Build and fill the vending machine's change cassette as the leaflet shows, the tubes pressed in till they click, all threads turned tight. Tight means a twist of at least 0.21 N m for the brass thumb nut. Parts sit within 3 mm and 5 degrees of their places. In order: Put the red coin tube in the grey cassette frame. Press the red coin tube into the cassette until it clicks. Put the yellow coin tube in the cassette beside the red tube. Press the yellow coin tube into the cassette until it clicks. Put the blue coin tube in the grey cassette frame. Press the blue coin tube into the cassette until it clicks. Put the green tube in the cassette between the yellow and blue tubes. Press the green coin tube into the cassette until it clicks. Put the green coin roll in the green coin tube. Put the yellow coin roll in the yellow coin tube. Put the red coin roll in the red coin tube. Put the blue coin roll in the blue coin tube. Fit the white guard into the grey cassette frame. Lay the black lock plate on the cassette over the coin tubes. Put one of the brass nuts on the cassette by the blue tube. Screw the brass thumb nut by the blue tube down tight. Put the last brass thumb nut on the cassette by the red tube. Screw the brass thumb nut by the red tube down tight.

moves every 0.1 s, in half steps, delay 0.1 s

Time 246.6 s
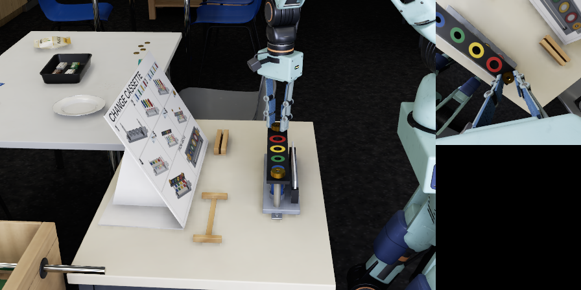C527 R536656594500600499428500570028e560524537

R501498503500608500500
R501498503500594500500
R501498503499574497500
R501498503499542497500
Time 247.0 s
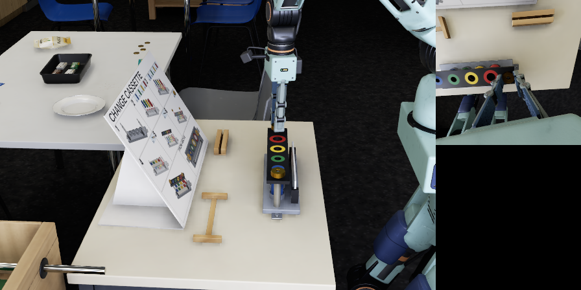C527 R536656594499600499495501600028e554529530

hold
hold
R502498501500498500510
hold
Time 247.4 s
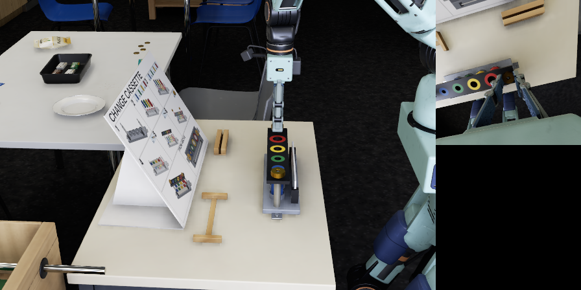C527 R536656594500600499507501600028e553531529

hold
hold
R500500500500494500500
R500500500500470500500
